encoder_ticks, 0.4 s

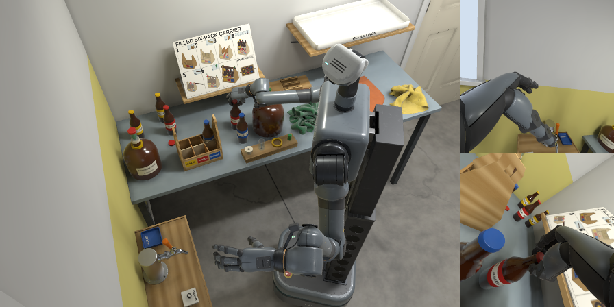R joints -8 41 -8 100 10 -38 14, 553 -453 188, 24 -29 -93, 97 11 22, 20, tips 17 29 123, 25 65 125, 6 67 125, -13 40 60. L joints -11 19 79 141 83 -87 32, 313 513 554, 70 -46 -55, -69 -64 -34, 96, tips 17 13 122, 29 -106 123, 6 -107 125, -18 -107 121. Torso joints 855. Base. Camera 153 973 1565, 19 -61 -77, -97 -24 -6
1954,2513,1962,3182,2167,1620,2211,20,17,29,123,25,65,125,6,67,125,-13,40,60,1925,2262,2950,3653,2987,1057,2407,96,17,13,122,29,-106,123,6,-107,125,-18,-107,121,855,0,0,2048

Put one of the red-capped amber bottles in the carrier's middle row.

1954,2540,1976,3231,2191,1577,2216,4,19,50,116,24,55,122,6,57,120,-13,41,58,1925,2261,2953,3651,2990,1056,2405,96,17,13,122,29,-106,124,6,-107,125,-18,-107,121,855,0,0,2048
